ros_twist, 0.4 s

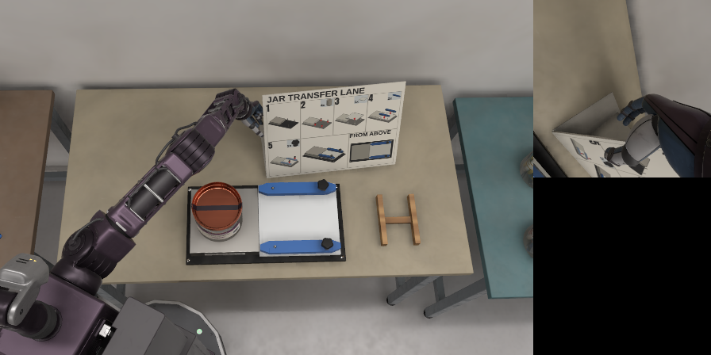R -60 -735 157, -67 6 -74, 47 -73 -49, 44, tips 13 11 104, 20 67 105, 5 68 105, -9 34 56, -18 33 50. Base. Camera -371 -57 1608, 14 -35 -93, -90 -43 3

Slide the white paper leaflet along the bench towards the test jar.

twist: {linear: {x: -0.039, y: -0.019, z: -0.011}, angular: {x: 0.00, y: 0.00, z: 0.00}}
gripper: {position: 0.044}
thumb: {thumb_x: 0.000, thumb_y: 0.000, thumb_z: 0.000}
index: {index_x: 0.000, index_y: 0.000, index_z: 0.000}
middle: {middle_x: 0.000, middle_y: 0.000, middle_z: 0.000}
ring: {ring_x: 0.000, ring_y: 0.000, ring_z: 0.000}
little: {little_x: 0.003, little_y: 0.000, little_z: -0.003}
cmd_vel: {linear: {x: 0.000, y: 0.000}, angular: {z: 0.000}}
